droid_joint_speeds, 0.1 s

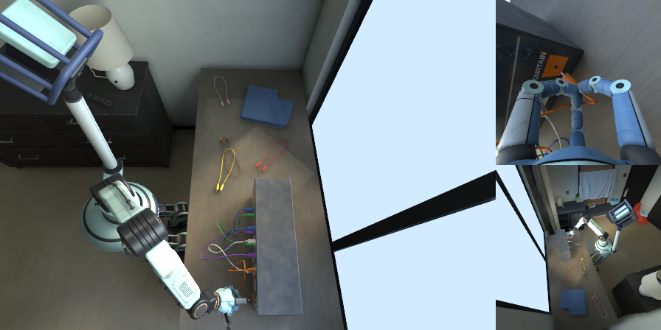R joints 59 41 102 90 34 56, 380 -472 62, 61 -13 -78, -76 17 -63, 1, tips 0 -8 129, 9 2 134, -9 2 133. Torso joints 217. Base. Camera 369 -411 1208, 13 43 -89, 98 -20 5

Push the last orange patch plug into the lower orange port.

[-0.05, 0.04, -0.11, -0.07, -0.02, 0.13, 1.00, 0.000, 0.000, 0.000, 0.000, 0.000, 0.000, 0.000, 0.000, 0.000, 0.000, 0.000, 0.000, 0.00]
